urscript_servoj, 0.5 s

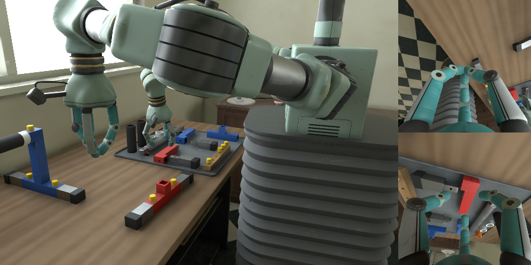R joints 101 15 -118 85 -108 94 -119, 531 -111 899, -3 -22 -98, 92 -40 6, 62, tips 0 -39 147, 34 19 146, -33 20 146. L joints 118 62 -107 98 -116 118 -13, 468 392 1060, 0 -1 -100, 99 -14 0, 0, tips 0 6 146, 7 -5 146, -7 -5 146. Torso joints 353. Base. Camera 132 866 1280, 24 -92 -32, -96 -26 2
servoj([1.7685, 0.2542, -2.0522, 1.4792, -1.8889, 1.6483, -2.0728]) # right
rq_move(144) # right
set_thumb([0.000, -0.039, 0.147]) # right
set_index([0.034, 0.019, 0.146]) # right
set_middle([-0.033, 0.020, 0.146]) # right
servoj([2.0554, 1.0787, -1.8598, 1.7055, -2.0250, 2.0622, -0.2296]) # left
rq_move(255) # left
set_thumb([0.000, 0.006, 0.146]) # left
set_index([0.007, -0.005, 0.146]) # left
set_middle([-0.007, -0.005, 0.146]) # left
set_torso([0.353])
set_base([0.000, 0.000, 0.0000])

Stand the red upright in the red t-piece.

servoj([1.7322, 0.3209, -2.1428, 1.4324, -1.9012, 1.5714, -2.4309]) # right
set_index([0.034, 0.020, 0.146]) # right
set_middle([-0.034, 0.020, 0.146]) # right
servoj([2.0553, 1.0803, -1.8602, 1.7051, -2.0252, 2.0618, -0.2312]) # left
set_thumb([0.000, 0.004, 0.144]) # left
set_index([0.003, -0.002, 0.144]) # left
set_middle([-0.003, -0.002, 0.144]) # left
set_base([0.000, 0.000, 0.0002])
